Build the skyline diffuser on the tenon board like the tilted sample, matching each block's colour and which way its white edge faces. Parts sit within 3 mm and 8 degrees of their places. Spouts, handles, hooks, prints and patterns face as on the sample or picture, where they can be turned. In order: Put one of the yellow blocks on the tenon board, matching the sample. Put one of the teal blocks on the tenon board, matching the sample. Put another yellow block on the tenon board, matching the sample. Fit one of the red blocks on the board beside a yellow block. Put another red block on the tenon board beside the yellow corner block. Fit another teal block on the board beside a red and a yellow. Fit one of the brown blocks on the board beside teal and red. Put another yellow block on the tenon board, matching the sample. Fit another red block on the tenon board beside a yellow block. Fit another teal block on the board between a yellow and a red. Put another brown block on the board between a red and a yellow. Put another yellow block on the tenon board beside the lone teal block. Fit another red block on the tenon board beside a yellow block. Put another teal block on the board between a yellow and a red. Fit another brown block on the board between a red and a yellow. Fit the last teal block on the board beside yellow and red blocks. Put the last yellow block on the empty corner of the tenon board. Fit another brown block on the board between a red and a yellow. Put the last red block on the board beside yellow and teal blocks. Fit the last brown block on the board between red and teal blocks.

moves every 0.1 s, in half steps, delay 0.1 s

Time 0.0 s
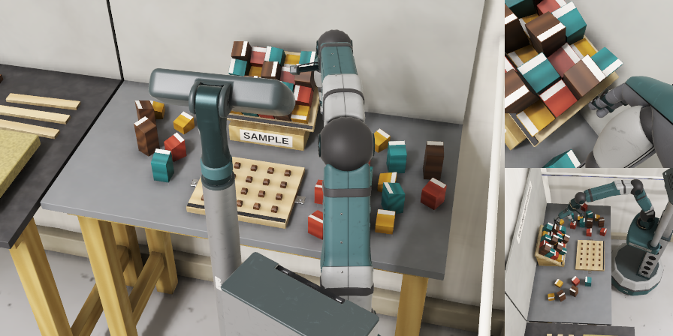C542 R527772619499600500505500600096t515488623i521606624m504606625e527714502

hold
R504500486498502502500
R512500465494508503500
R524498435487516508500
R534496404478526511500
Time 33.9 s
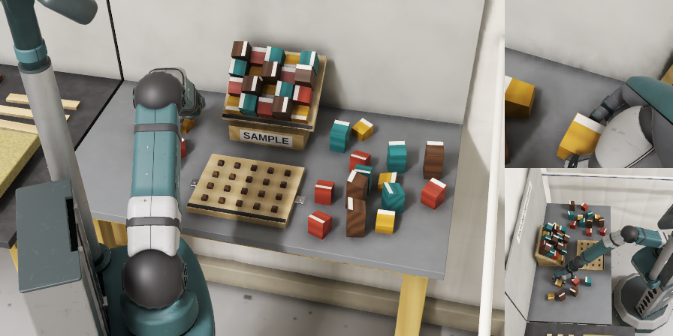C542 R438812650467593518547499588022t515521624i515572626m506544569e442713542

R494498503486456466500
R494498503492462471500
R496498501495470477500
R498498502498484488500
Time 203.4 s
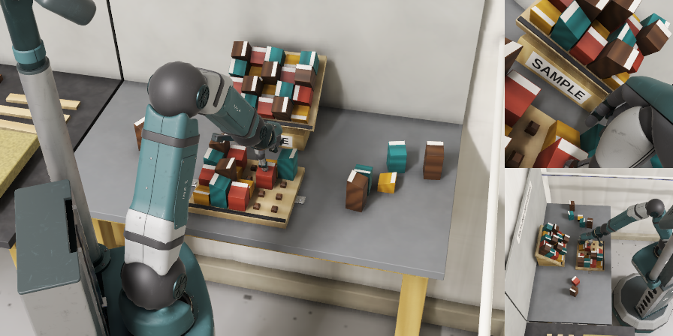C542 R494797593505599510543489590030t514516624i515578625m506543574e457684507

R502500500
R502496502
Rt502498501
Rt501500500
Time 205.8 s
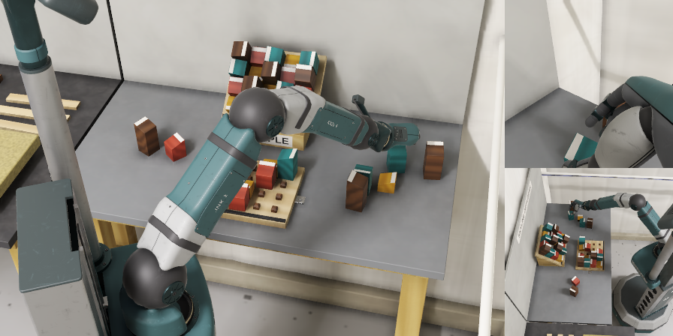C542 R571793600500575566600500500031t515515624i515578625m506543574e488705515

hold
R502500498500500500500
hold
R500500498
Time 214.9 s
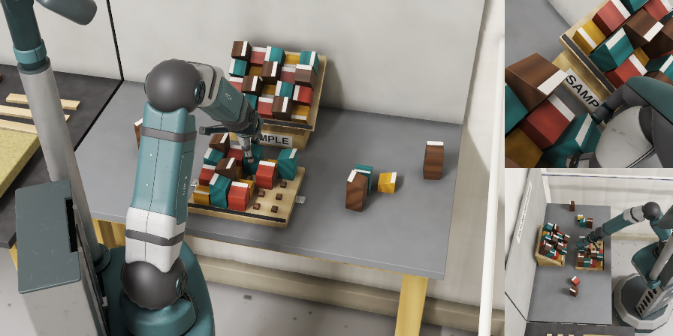C542 R484799601507600499526499597020t515523624i514571625m506545563e455686512

R502500498t500497500i499503500
R500496498t500499500i500501500
R500478498t500498500i500502500
R504458497502504502500t500491500i500509500m500499503
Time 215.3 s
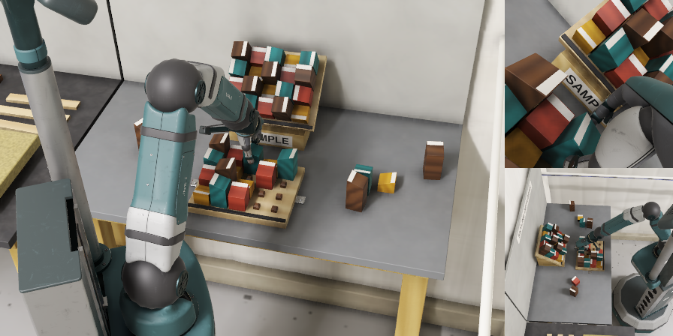C542 R484799600507600499526499597025t515520624i514574625m506545563e454686511

R530448484505518507500i500511500m500499506
R560450469511534511500t500494500i500506500
R582468456516546516500i501501500m500500506
R593488449518554518500m500500505
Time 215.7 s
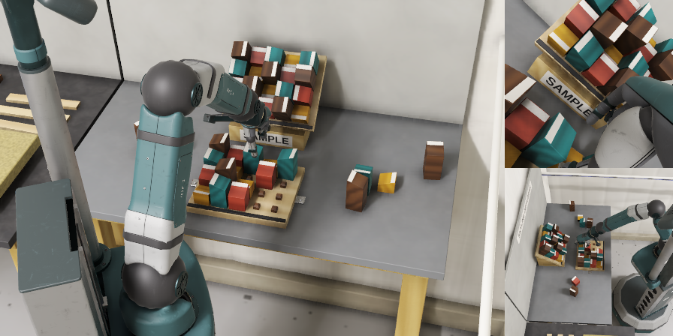C542 R488790598504600501534498594036t515513624i514583625m506544567e454683505

R598498446522558521500m500499505
R598502446526560521500
R596504445528560522500
R596504443528560520500
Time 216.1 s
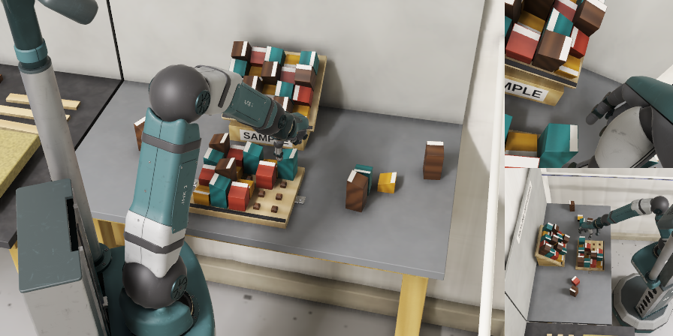C542 R508788588491598519572493569036t515512624i515582625m506543574e458681499

R596506441530558520500
R596506441530556518500
R598506442528554516500
R596506443527550513500
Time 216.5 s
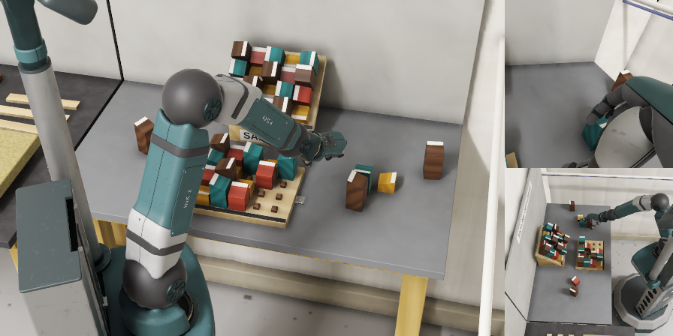C542 R527788578490590544595495532036t515512624i515582625m506543574e464682497

R576504453521538511500
R553502466513524506500
R529502481
R511502491
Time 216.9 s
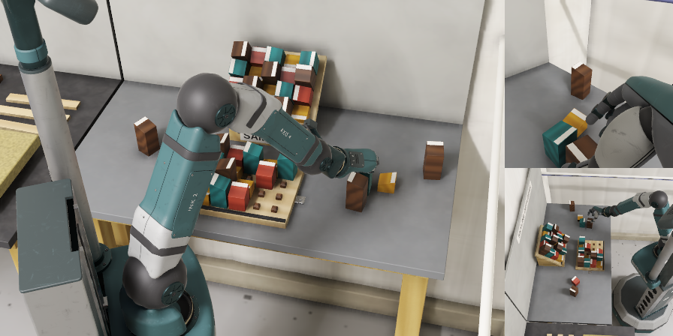C542 R542788570497581558600500504036t515512624i515582625m506543574e469683496

hold
R500500496500500500500
R500502498
R502512500
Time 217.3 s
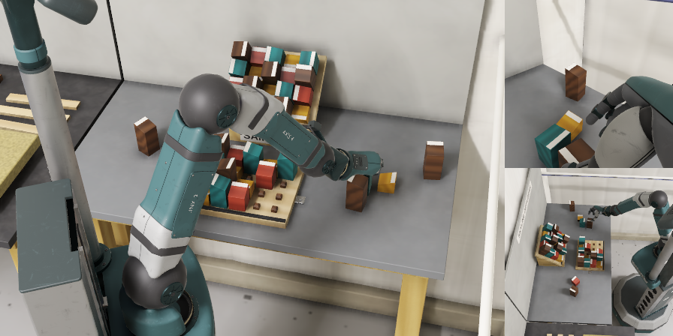C542 R544789569498581559600500503036t515512624i515582625m506543574e470684496

R502526500
R502538500
R500542498
R500534498
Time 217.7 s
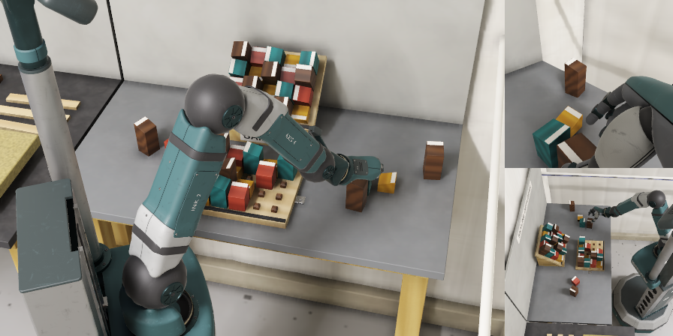C542 R544793569498581559600500503036t515512624i515582625m506543574e472686498

R500524498
R500510500
hold
hold
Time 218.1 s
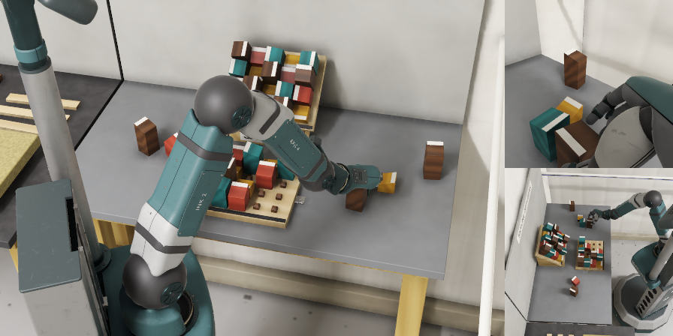C542 R544799569498581559600500503036t515512624i515582625m506543574e475688500

Rt500505500i500495500
hold
Rt500505500i500495500
Rt500504500i500495500
hold
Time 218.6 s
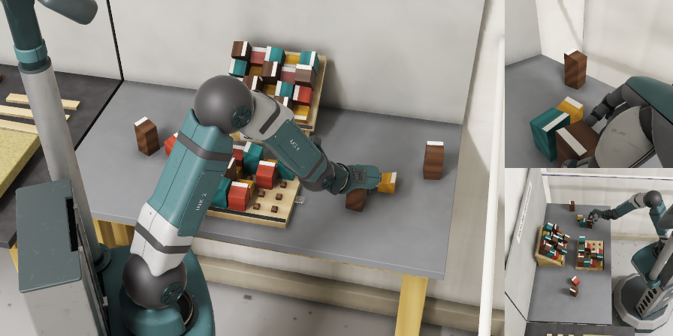C542 R544798569498581559600500503029t515516624i515578625m506543574e475688500

Rt500504500i500496500
Rt500502500i500498500
Rt501508499i501492499m500500498
Rt501513498i502487498m500500497
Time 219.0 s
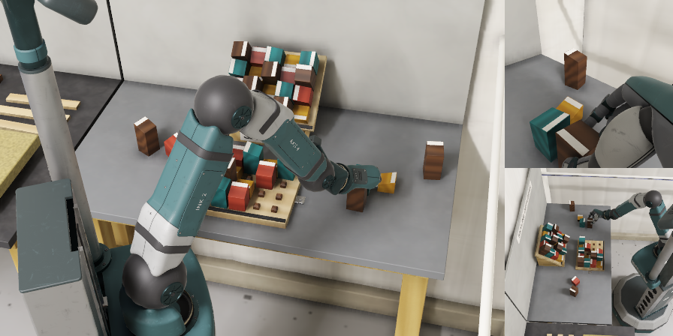C542 R544798569498581559600500503026t515518624i515575625m506543574e475688500

Rt501514497i502486497m500500497
Rt501515497i501485497m500500497
Rt501515497m500500497
Ri501485497m500500497
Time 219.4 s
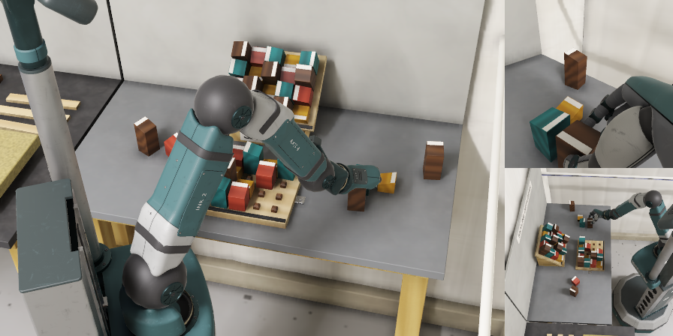C542 R544799569498581559600500503022t515521624i516572625m506543570e475688500

Rm500500497
Rm500500497
R498492500
R494480501m500500497
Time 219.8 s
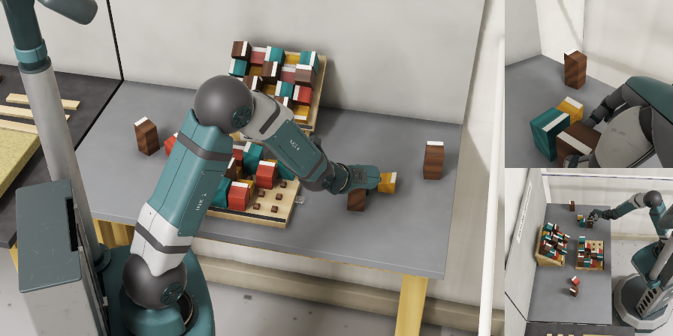C542 R544798569498581559600500503022t515521624i515572625m506543566e475688500

R473476509500494500500
R441484519500488498500
R431496522500486498500m500501499
R443502517500490500500
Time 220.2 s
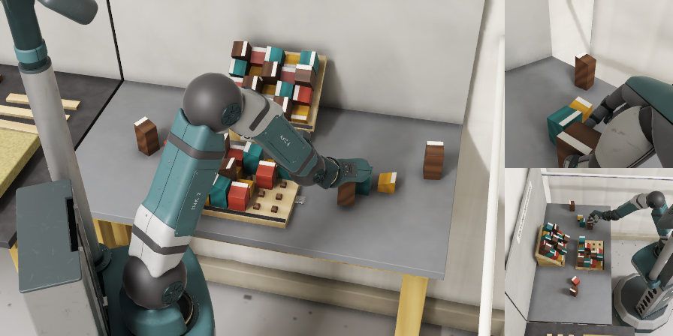C542 R536795571496581559600499508022t515521624i515572625m506543564e471685499

R466508512500494500500
R485514508
R494516503
R498514502
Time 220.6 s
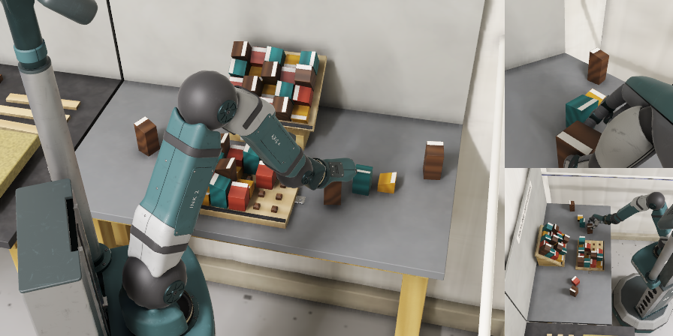C542 R530796573494581559599499512022t515521624i515572625m506544563e469685500

R498508500500500500500
hold
R500500500
hold
hold
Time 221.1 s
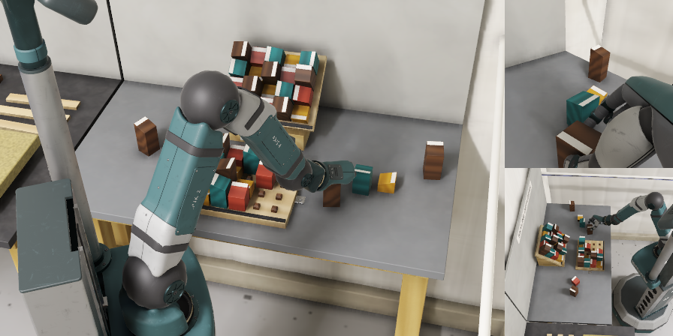C542 R530798573494581559599499512022t515521624i515572625m506544563e470686501

R500498502488492499500t501511498i501488497m500501499
R501498504476482497500t501509499i501491498
R501498506467474494500t501507499i501492498
R501498506463466491500t501506499i501494499
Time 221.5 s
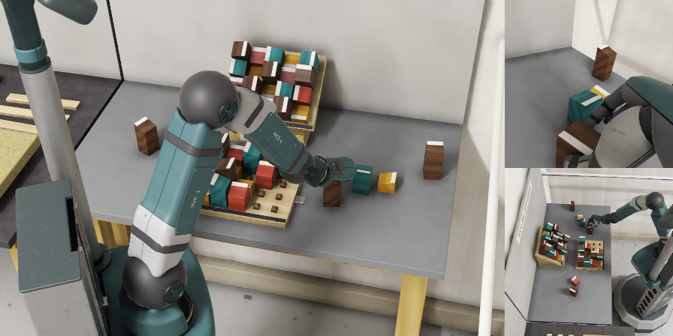C542 R530798573490587549598499521023t515520624i515572625m506545562e469685500

R501498506463462489500t500505499i500495499m500500501
R501498508465460488500m500499502
R499498508470458484500t500504500i500496500
R497498508472458482500m500499502
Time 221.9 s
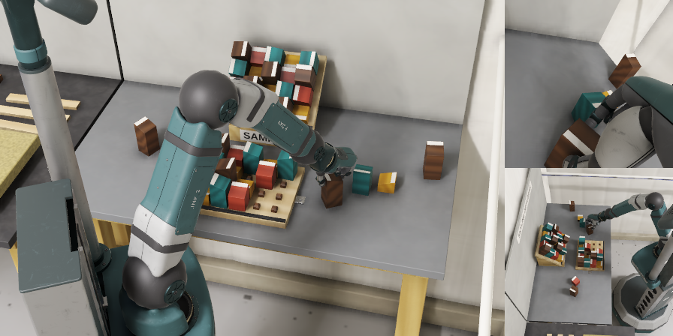C542 R530798574488597522588500547023t516520624i515572625m506545564e469685501

R495498505474456481500m500500502
R495500505476456481500i501496499m500500502
R495500505478456479500m500500502
R496500503481456477500i501497499
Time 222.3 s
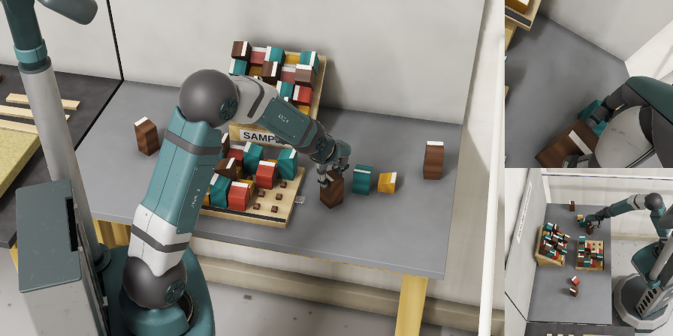C542 R530798574497600503572500569023t516520624i515572625m506544566e469686502

R494500503483456476500
R494500503483456474500t499504499i500497500m500500501
R494500501485458472500
R494502501488458468500
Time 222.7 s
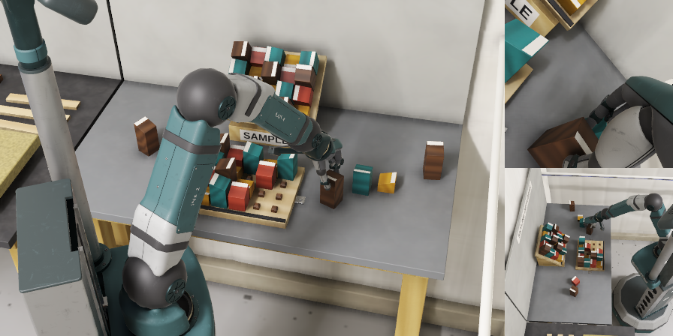C542 R529798574519598491543500590023t515520624i515573625m506544567e468686503

R492502499490458467500
R492502499490460465500
R492502499493462463500
R492504497495466461500
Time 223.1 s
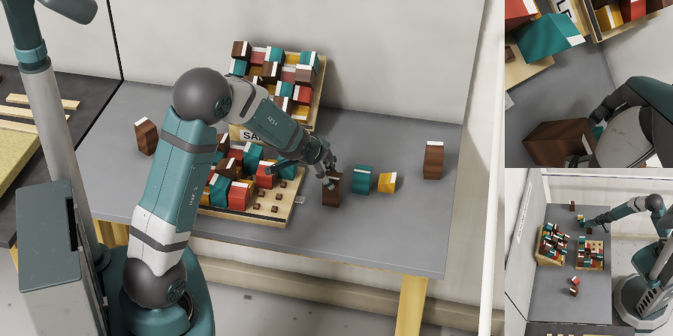C542 R529798574542591492519500598023t515520624i515573625m506544568e466685503

R493504495498472466500
R494504497500480472500
R498502500500490484500
hold
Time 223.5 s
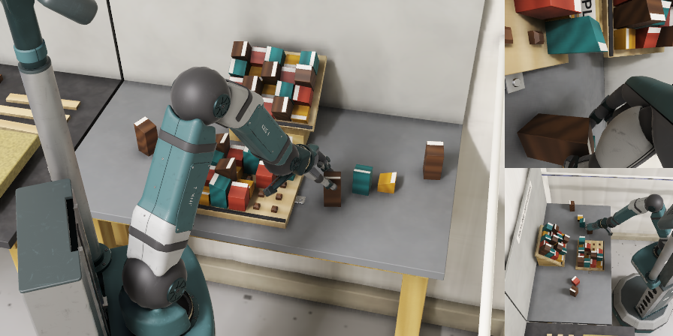C542 R529799574565576502497500600023t515520624i515572625m506544568e466685503

R500500500
R500500500500500500500
Rt501502500i501497500
Rt500501500i500499500
Rt500499500i500501500
Rt500497500i500503500
Rt500495500i500505500
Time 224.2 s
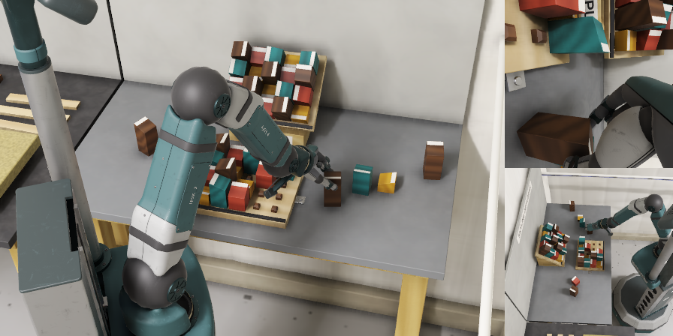C542 R529799574565576503496500600024t515520624i515573626m506544568e466685503

Rt500494500i500506500m500500503
Rt500497500m500499505
Rm500499505
hold
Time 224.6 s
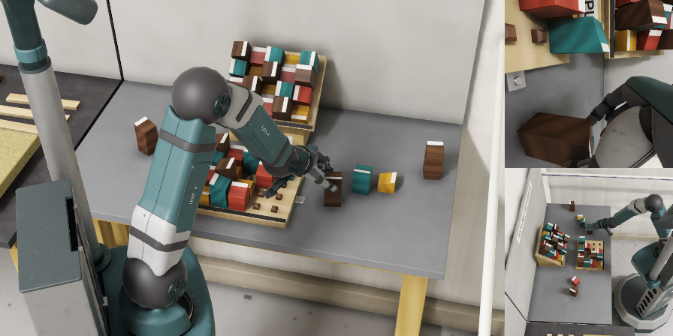C542 R529799574565576503496500600032t514514624i515579626m506543571e466685503

R500498500m500500502
R500492500t501499500i500501500
R500474498
R500456498501504504500
R502452498513522522500
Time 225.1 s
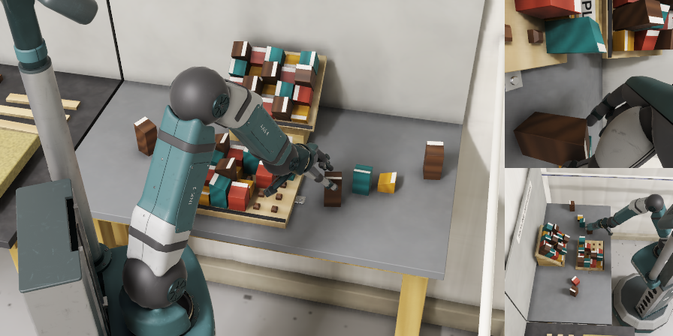C542 R529796574565576503496500600033t515514624i515580625m506543574e465684502

R506462501527542542500
R510472499534554553500
R512476498535560555500
R513480496537562555500
